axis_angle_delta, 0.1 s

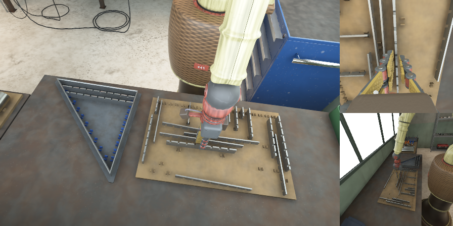R 513 70 62, -1 0 -100, 99 14 -1, 12. Camera 856 15 714, -55 -11 -83, -26 97 4

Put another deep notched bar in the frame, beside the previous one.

position: 0.0 0.0 -1.1; rotation: -0.72 -0.70 -0.02 0.4
